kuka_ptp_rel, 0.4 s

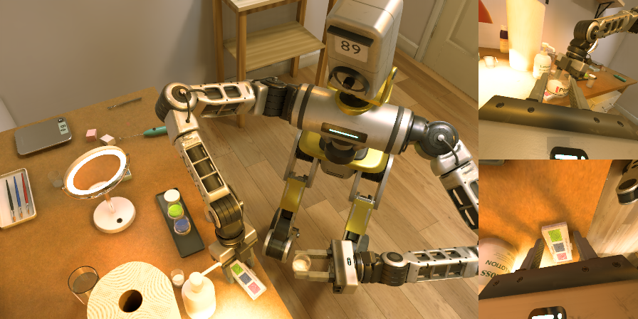R joints 116 38 -126 102 -70 54 -11, 472 -140 766, 11 22 -97, -90 44 0, 58. L joints 52 48 -65 114 131 -12 115, 454 -1 868, 34 -94 0, -94 -34 0, 39. Torso joints 223. Base. Camera 902 39 1706, -61 -26 -75, -39 92 0

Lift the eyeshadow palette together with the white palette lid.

R: PTP_REL {A1 -0.05, A2 0.06, A3 -0.05, A4 0.07, A5 -0.10, A6 -0.09, A7 0.04}
R: GRIP(18.1)
L: GRIP(1.3)
